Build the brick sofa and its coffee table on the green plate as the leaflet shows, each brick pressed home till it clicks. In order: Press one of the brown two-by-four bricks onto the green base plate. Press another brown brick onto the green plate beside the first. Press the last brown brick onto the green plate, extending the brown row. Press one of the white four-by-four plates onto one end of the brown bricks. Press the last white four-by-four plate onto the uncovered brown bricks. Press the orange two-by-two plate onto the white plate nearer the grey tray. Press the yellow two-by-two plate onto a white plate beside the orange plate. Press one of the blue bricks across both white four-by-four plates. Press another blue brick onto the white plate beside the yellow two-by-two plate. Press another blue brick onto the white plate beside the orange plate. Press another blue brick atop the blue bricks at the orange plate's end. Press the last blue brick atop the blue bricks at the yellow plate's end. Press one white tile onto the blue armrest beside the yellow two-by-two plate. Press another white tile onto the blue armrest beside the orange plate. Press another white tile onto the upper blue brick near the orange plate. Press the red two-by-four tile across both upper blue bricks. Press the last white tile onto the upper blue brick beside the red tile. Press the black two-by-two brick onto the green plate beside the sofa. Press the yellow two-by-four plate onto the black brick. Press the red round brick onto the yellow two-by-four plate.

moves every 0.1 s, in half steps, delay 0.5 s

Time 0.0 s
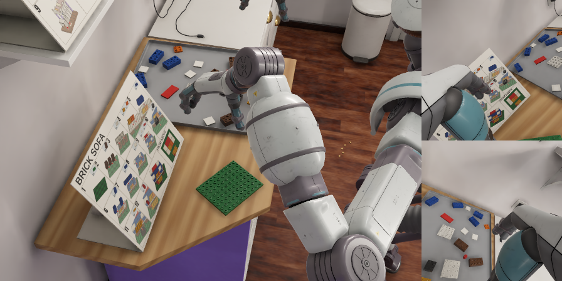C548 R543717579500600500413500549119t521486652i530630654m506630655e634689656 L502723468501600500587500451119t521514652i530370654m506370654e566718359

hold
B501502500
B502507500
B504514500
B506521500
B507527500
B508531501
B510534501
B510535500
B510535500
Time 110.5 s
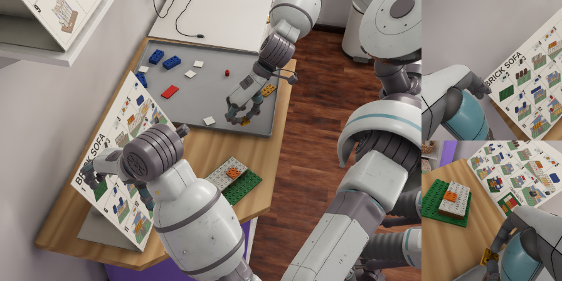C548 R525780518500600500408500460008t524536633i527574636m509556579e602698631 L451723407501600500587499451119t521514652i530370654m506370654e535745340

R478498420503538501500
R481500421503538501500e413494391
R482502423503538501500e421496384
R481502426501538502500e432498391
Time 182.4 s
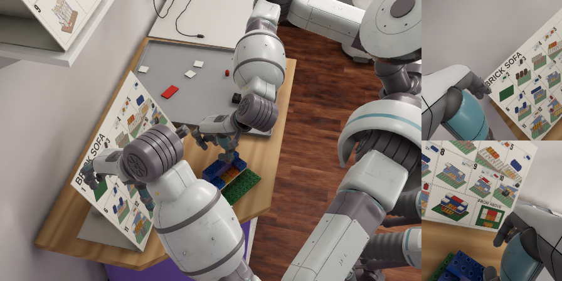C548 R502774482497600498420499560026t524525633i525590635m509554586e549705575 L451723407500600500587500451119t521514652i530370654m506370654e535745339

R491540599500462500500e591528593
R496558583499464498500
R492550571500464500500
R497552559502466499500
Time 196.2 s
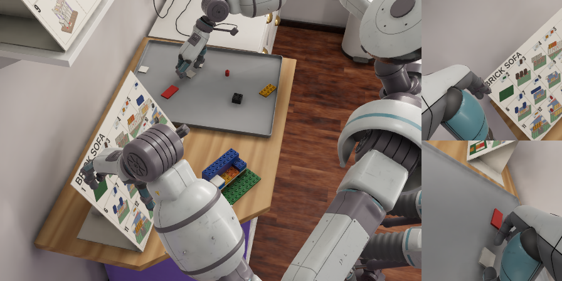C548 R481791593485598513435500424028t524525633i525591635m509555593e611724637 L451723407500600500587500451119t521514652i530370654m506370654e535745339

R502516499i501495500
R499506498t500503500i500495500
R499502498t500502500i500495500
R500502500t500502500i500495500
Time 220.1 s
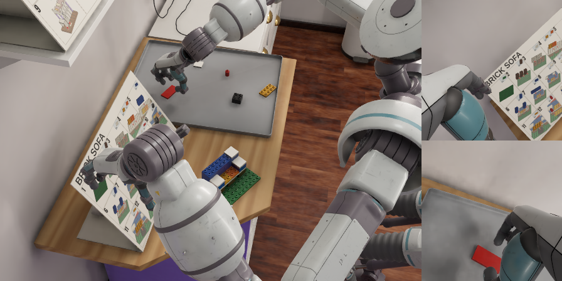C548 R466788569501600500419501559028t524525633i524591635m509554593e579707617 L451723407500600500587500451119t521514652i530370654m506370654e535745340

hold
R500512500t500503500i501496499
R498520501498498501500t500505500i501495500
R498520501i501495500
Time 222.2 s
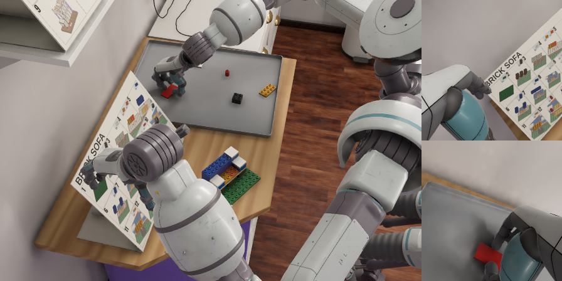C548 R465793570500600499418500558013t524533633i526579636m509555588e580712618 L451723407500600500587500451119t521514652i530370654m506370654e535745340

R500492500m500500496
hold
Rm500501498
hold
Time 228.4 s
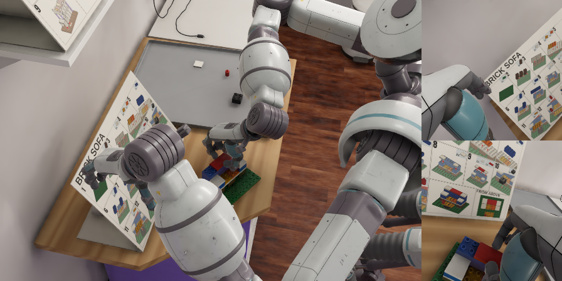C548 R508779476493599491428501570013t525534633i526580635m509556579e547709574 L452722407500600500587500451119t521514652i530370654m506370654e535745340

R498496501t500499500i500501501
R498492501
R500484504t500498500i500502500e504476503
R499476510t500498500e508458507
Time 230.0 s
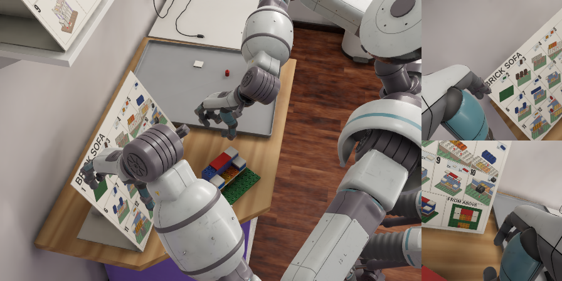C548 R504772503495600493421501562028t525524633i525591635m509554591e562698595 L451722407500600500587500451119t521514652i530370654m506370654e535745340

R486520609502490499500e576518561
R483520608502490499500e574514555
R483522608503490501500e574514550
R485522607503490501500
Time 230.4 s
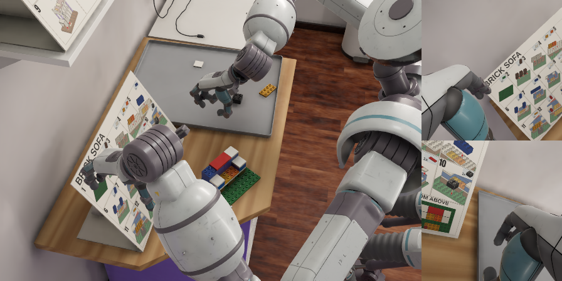C548 R501772526497600494417501555028t525524633i525591635m509554593e577703614 L451722407500600500587500451119t521514652i530370654m506370654e535746339

R485524607503490501500
R485526607502488499500e564520535
R483522608502488499500e562516532
R485520607501490502500e556516526
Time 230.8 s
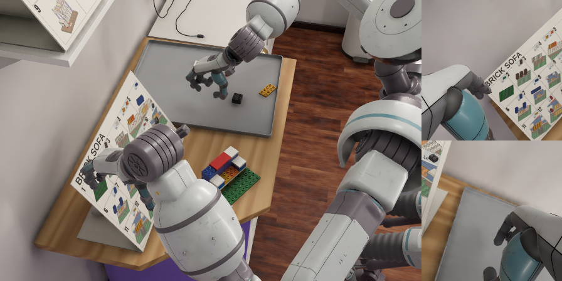C548 R498776549498600495413501549028t525524633i525591635m509554593e593705626 L451722407500600500587500451119t521514652i530370654m506370654e535745340

R484518606501490502500e548514521
R486518602503490501500e545510518
R486518593503490501500e532508512
R487516583503490501500
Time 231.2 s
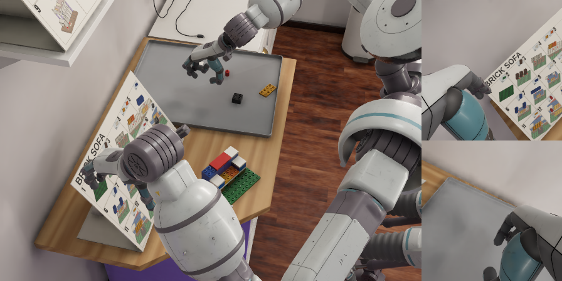C548 R495781571499600497409501541028t525524633i525591635m509554593e607709635 L451723407500600500587500451119t521514652i530370654m506370654e535745340

R490518568503490501500
R493522552503492501500
R495522532503494501500
R496522518502496499500
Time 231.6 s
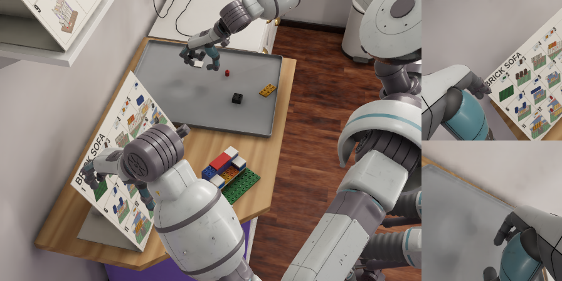C548 R492784593500600498406500534028t525524633i525591635m509554593e617712639 L451722407500600500587500451119t521514652i530370654m506370654e535745340

R499518507500496500500
R499512503
hold
hold
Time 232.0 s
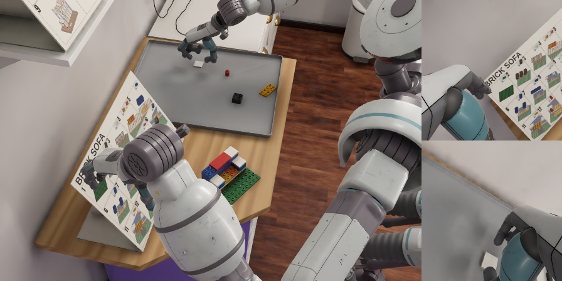C548 R490788606500600500404500527028t525524633i525591635m509554593e621714641 L451722407500600500587500451119t521514652i530370654m506370654e535745340

hold
R501508497t499503500i500497500
R501518497t499505500i500495500
R501518497
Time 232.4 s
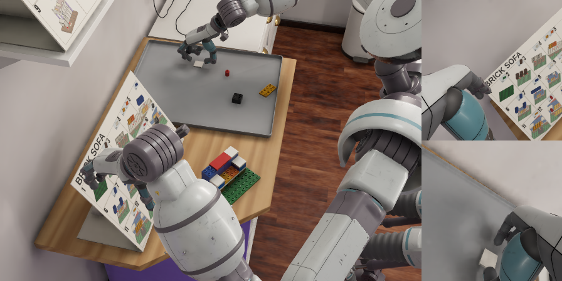C548 R489792608500600500403500525028t525524633i525591635m509554593e622716641 L451723407500600500587500451119t521514652i530370654m506370654e535745340

R500508500t500504500i500495500
R500502500i500495500
Rt500502500
Rt500502500i500495500
Rt500503500i500495500
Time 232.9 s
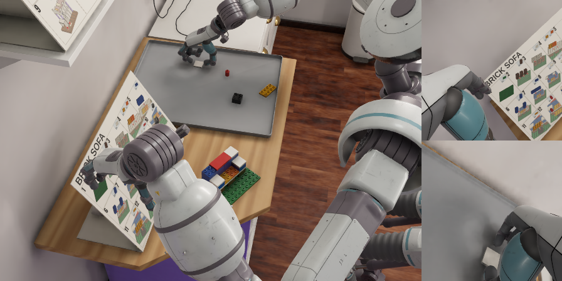C548 R490794607500600500403500525023t524528633i525588635m509554593e621717641 L451723407500600500587500451119t521514652i530370654m506370654e535745340

Rt500503500
Rt500504500i500495500
Rt500500499i500499500
Rt501502499i501497499m500500498
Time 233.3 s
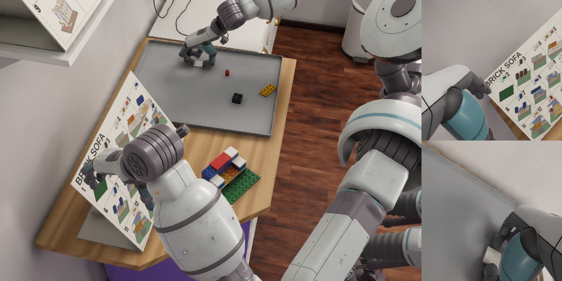C548 R490794607500600500403500525017t524531633i526583635m509554593e621718641 L451722407500600500587500451119t521514652i530370654m506370654e535745340

R500498500t501504498i501495497m500499496
R500490500
R500480500t500506498i501493497m500500496e503484501
R500472500m500500496
R500466500m500500496
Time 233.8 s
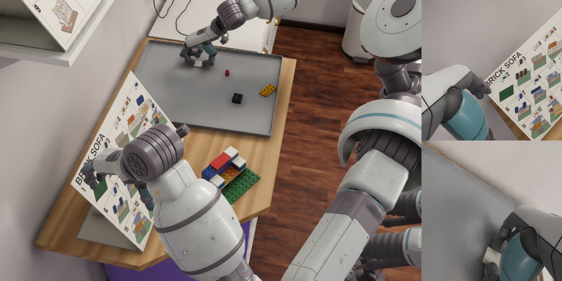C548 R490794607500600500403500525013t524533634i526579636m509554593e621718641 L451722407500600500587500451119t521514652i530370654m506370654e535745340

R498464501m500500496
R500474500
R500484500m500500496
hold
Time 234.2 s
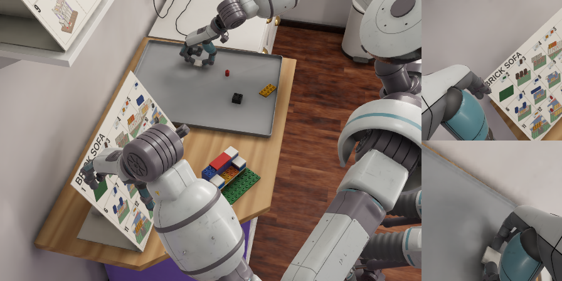C548 R490793607500600500403500525012t525533634i526579636m509553589e621716641 L451723407500600500587500451119t521514652i530370654m506370654e535745340

hold
R500500500m500501498
hold
R499498498500502500500
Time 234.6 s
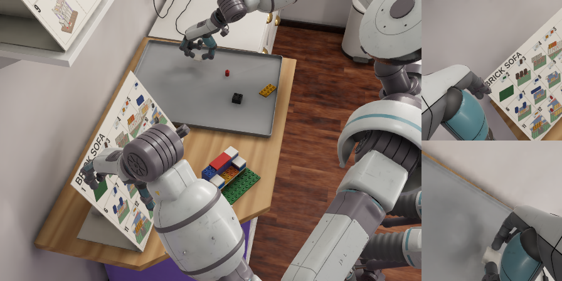C548 R490786607500600500403500525012t525533634i526579635m509554584e622714641 L451722407500600500587500451119t521514652i530370654m506370654e535745339

R501496493m500501499
R500494484500504500500
R502494471500506500500
R502494455500508500500e485488494
R504492438500508500500e476486490
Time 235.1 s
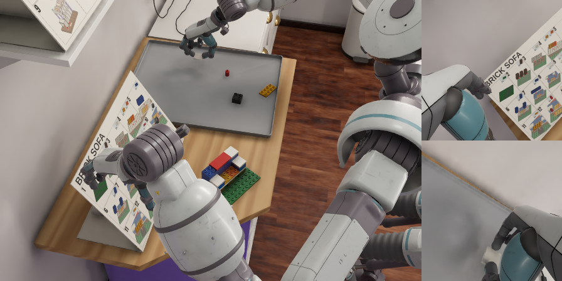C548 R490785607500600500403500525013t525533634i526579635m509555580e622713641 L451723407500600500587500451119t521514652i530370654m506370654e535745339

R505490424500508500500e467486486
R506490409500508500500e462490485
R509488401502508499500e452490481
R507484395501508497500e445486476
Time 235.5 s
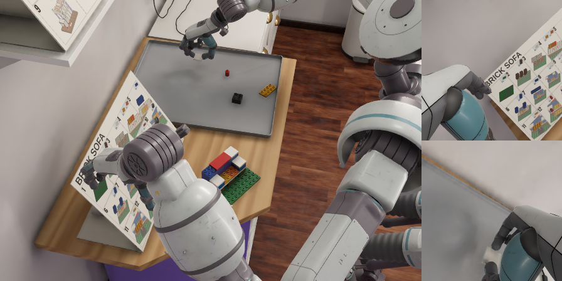C548 R490784604500600500404500528013t525533634i526579635m509555579e621713641 L451722407500600500587500451119t521514652i530370654m506370654e535745339

R507480390499508498500e439480470
R506478389500508500500e435482466
R509482389500508500500e433484462
R507480390499508498500e430480457
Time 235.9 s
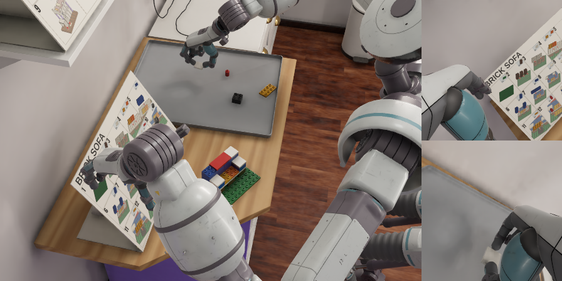C548 R491782589499600499406500534013t525533634i526579635m509555579e615710638 L451722407500600500587500451119t521514652i530370654m506370654e535745340

R507476390499508498500e430474452
R507480390499508498500e427478447
R507480390500508500500e426482443
R509484389500508500500e423484436
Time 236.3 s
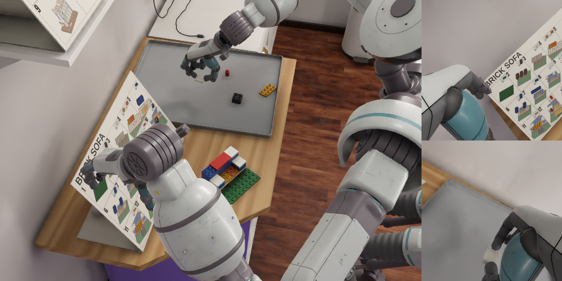C548 R492778567499600499408500540013t525533634i526579635m509555579e603707633 L451722407501600500587499451119t521514652i530370654m506370654e535745340

R509482389500508500500e426484429
R509488389499508498500e425488423
R508492388499508498500e426488418
R508496388500508500500e428490412
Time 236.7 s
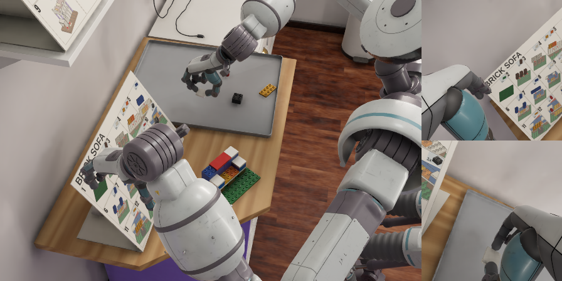C548 R493774544499600499411500545013t525533634i526579635m509555579e588703623 L451722407500600500587499451119t521514652i530370654m506370654e535745340

R508500388500508500500e431496410
R507500390500508500500e434498404
R506500393500508500500e441502407
R508500399500508500500e449500409
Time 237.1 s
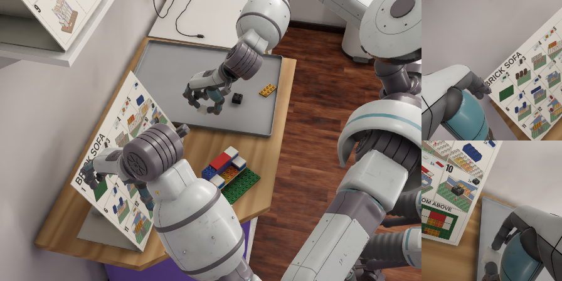C548 R495771521499600498414500551013t525533634i526579635m509555579e573700609 L451722407501600500587499451119t521514652i530370654m506370654e535745340

R507502407500508500500e455502413
R506502416500508500500e462506420
R507506427500508500500e469508428
R504510442498508501500e477508442
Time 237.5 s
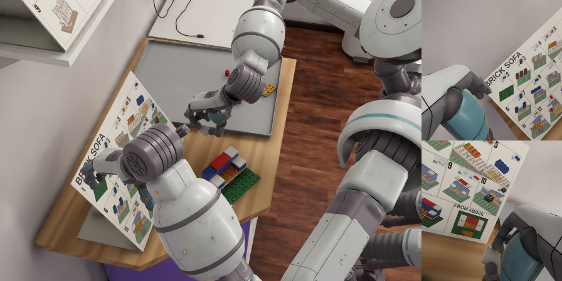C548 R497770497499600498417500556013t525533634i526579635m509555579e558699590 L451722407501600500587499451119t521514652i530370654m506370654e535745339

R505514456498508501500
R502516471498508501500
R502518483500508500500
R501516493500506500500
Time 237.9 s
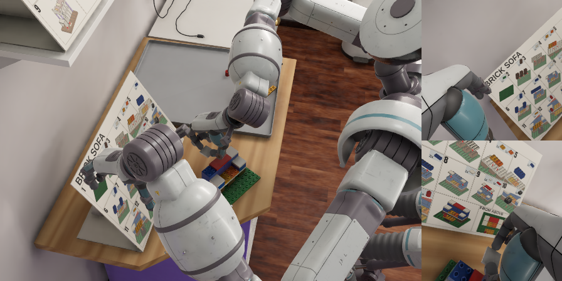C548 R498771478499600498421500561013t525533634i526579635m509555579e548699572 L451723407501600500587499451119t521514652i530370654m506370654e535745339

R499510498
R500506500500502500500t499506497i501493498
hold
hold
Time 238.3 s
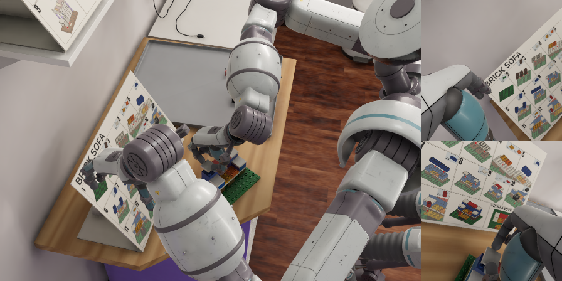C548 R499773468499600498424501565013t525533634i526579635m509555579e544701562 L451723407500600500587499451119t521514652i530370654m506370654e535745340

hold
R502500503498502501500
R503500505497502502500
R503502505
